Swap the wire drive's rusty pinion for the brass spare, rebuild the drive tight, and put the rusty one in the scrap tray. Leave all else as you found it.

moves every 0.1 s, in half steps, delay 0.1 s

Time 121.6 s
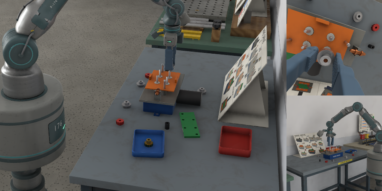C528 R529706696501600508522492597037e450591669

R430494505
R410498506
R399508506
R401524505
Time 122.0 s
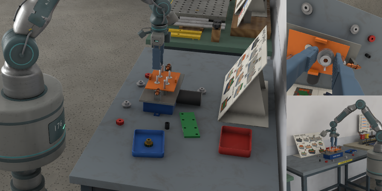C528 R513706697502600508522492597037e440584668

R416550505
R436574504
R451590502
R461594501
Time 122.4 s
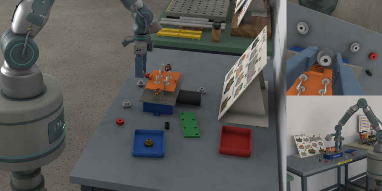C528 R499721698501600508522492597037e440584671

R467590500
R471580500
R481562500
R488542500
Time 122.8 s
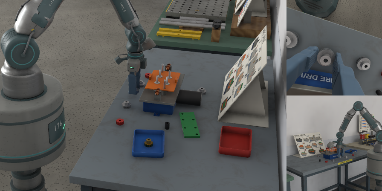C528 R493738699501600508522492597037e448592676

R496520499
hold
hold
R498500499500500500511
hold
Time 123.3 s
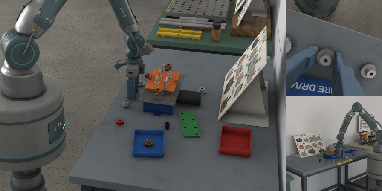C528 R493741699501600508522492597037e450593677

hold
hold
R498494499
R499478502
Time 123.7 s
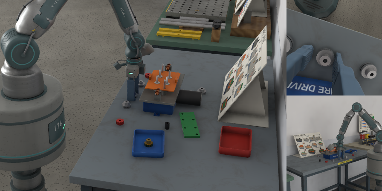C528 R493741699501600508522492597048e450593677

R501456503500496500500
R503428499500486500500
R507408493498472499500
R513398487498454499500
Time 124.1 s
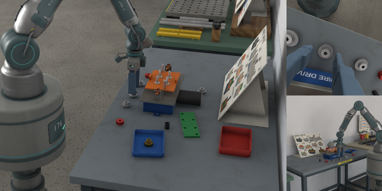C528 R494728699501600507512493599048e442587673

R518398483497436501469
R523406479497420501500
R525422476499410502500
R528448475499402502500
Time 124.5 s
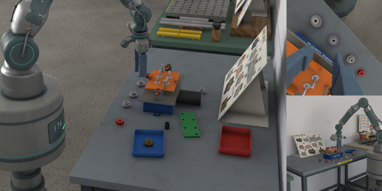C528 R499709695498600506460494591025e434581668

R531470475498398503500
R528488475499402504500
R525496476502410504500
R519504481502428504500
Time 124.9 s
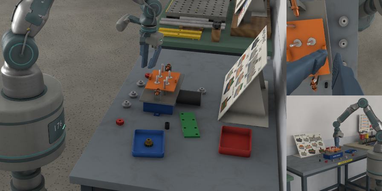C528 R505706690493600503411492544017e438583666

R513508487502450501500
R504508493500476500500
hold
hold
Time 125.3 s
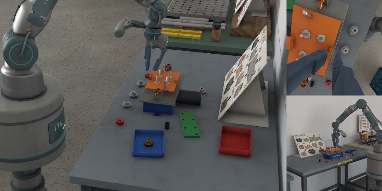C528 R507707689492600502403491522017e441584666

R497496498500500500500
hold
R498498499
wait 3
R497498501
